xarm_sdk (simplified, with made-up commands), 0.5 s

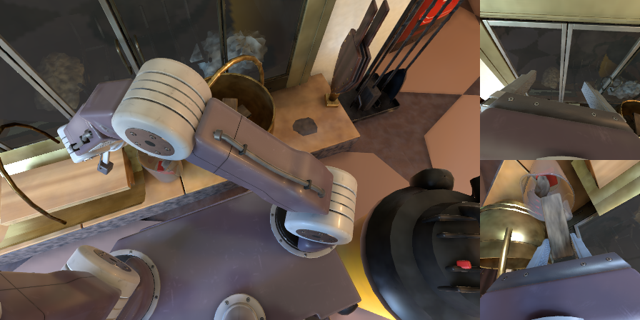R 459 76 236, 53 -31 -79, 50 87 0, 49. L 460 319 532, 88 0 -47, -9 -98 -17, 110. Camera 17 -23 855, 38 -15 -91, -35 -94 1
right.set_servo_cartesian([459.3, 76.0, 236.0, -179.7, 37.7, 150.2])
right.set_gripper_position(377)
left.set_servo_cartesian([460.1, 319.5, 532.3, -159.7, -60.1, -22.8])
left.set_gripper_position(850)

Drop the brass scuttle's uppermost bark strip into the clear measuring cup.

right.set_servo_cartesian([451.3, 83.7, 196.9, -179.9, 37.5, 150.3])
right.set_gripper_position(516)
left.set_servo_cartesian([460.2, 319.5, 532.4, -159.7, -60.1, -22.9])
